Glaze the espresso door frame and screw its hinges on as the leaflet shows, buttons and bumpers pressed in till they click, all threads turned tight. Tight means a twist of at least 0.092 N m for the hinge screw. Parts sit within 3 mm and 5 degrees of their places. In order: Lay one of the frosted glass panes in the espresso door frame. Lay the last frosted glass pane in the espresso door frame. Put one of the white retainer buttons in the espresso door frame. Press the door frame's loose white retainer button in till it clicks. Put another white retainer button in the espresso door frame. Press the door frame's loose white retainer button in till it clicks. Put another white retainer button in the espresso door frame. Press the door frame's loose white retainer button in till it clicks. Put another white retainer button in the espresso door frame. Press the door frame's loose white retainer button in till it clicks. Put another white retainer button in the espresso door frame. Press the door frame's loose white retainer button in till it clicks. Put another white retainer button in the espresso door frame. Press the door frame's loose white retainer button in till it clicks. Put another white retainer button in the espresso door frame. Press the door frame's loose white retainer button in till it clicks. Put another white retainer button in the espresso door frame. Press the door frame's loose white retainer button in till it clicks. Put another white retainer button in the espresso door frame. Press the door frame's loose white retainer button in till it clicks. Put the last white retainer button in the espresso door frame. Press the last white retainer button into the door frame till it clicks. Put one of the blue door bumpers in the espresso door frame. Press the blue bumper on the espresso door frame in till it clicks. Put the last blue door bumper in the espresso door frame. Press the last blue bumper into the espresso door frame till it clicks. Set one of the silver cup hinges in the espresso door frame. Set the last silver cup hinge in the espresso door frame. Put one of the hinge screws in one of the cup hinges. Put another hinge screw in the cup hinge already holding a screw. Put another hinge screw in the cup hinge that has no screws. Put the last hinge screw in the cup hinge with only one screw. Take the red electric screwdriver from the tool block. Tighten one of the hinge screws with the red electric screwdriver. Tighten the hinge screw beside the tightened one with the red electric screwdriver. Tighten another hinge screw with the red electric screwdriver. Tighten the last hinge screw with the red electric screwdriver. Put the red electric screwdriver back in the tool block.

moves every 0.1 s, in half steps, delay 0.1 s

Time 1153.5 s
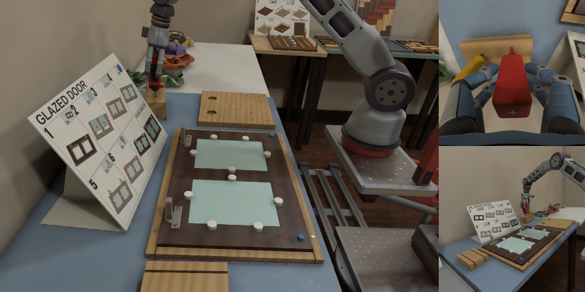C531 R446588521479598498513501401047t519469646i518532646m482531646r482471646e547504495

Rm500503500
R503500500m500501500r500499500
R518494503
R535488506
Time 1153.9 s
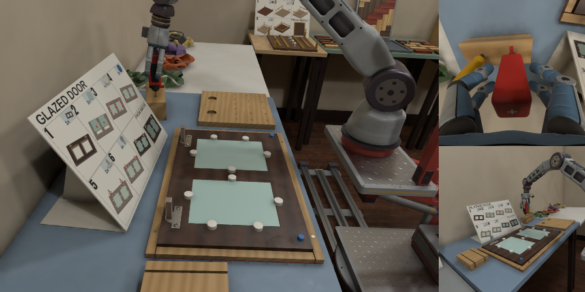C531 R446588521479598498513501401061t519462647i518538647m482538646r482462647e547504495

R553480508
R563474511
R573458511
R576448510
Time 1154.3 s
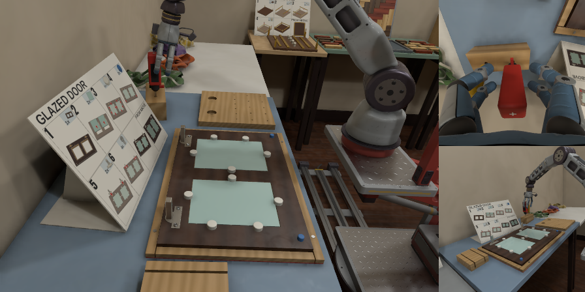C531 R456584522479598498513501401061t519462647i518538647m482538647r482462647e555496495

R578434511
R578428514
R574426513
R566434510
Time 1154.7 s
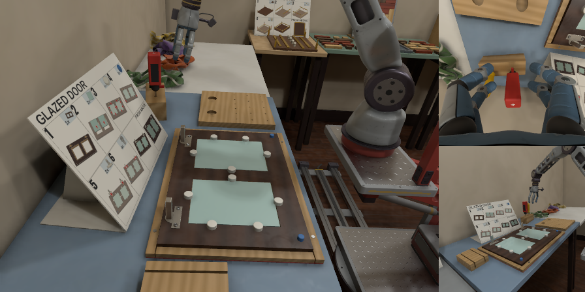C531 R472571525478598498513501401061t519462647i518538647m482538647r482462647e570485493

R547450507
R531470505
R513488502
hold
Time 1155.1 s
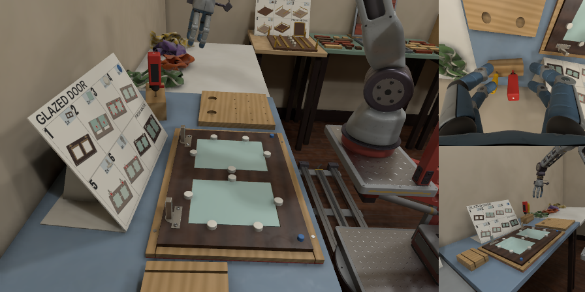C531 R482561526479598498513501401061t519462647i518538647m482538647r482462647e580479491

R500500500
hold
hold
hold
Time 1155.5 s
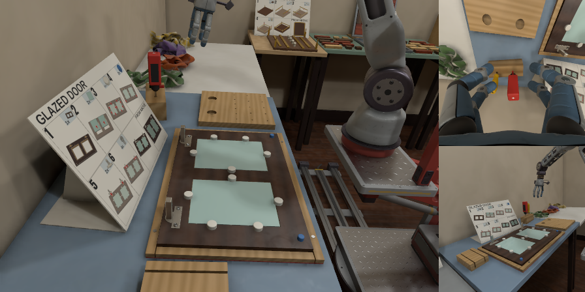C531 R483560526479598498513501401061t519462647i518538647m482538647r482462647e581479490

hold
hold
hold
hold
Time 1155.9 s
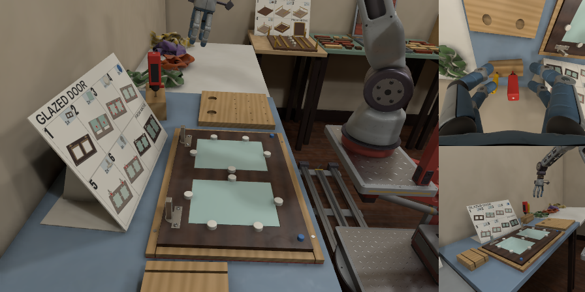C531 R483560526479598498513501401061t519462647i518538647m482538647r482462647e581479490

done
